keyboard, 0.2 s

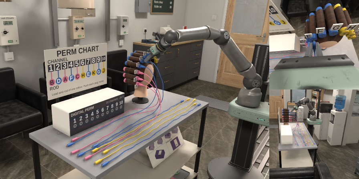R 90 311 1502, -55 71 45, 63 0 77, 11. Base. Camera 1429, 1 32 95, 100 -4 0

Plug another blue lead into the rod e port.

> a6 w4 x11
